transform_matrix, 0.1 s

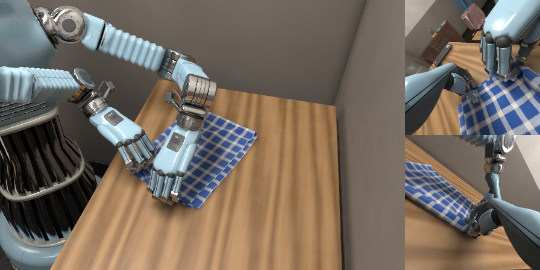R 431 223 26, 10 2 -99, 91 39 10, 0, tips 16 75 127, 26 91 127, 7 93 127, -11 91 123, -28 93 106. L 548 258 24, -3 25 -97, -41 88 24, 30, tips 16 -66 126, 25 -113 127, 6 -112 128, -11 -113 122, -27 -116 106. Camera 1103 -14 752, -62 40 -67, 53 85 2
right matrix: -0.393 0.914 0.099 0.431 0.919 0.393 0.019 0.223 -0.021 0.098 -0.995 0.026; gripper: 0.000; thumb: 0.016 0.075 0.127; index: 0.026 0.091 0.127; middle: 0.007 0.093 0.127; ring: -0.011 0.091 0.123; little: -0.028 0.093 0.106
left matrix: -0.913 -0.407 -0.029 0.548 -0.401 0.881 0.252 0.258 -0.077 0.242 -0.967 0.024; gripper: 0.030; thumb: 0.016 -0.066 0.126; index: 0.025 -0.113 0.127; middle: 0.006 -0.112 0.128; ring: -0.011 -0.113 0.122; little: -0.027 -0.116 0.106

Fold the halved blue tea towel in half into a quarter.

right matrix: -0.393 0.914 0.098 0.431 0.919 0.393 0.018 0.223 -0.022 0.098 -0.995 0.025; thumb: 0.018 0.092 0.120; index: 0.022 0.081 0.124; middle: 0.006 0.088 0.125; ring: -0.011 0.090 0.122; little: -0.028 0.094 0.106
left matrix: -0.912 -0.409 -0.023 0.548 -0.400 0.879 0.257 0.258 -0.085 0.244 -0.966 0.019; gripper: 0.031; thumb: 0.016 -0.065 0.127; index: 0.025 -0.113 0.128
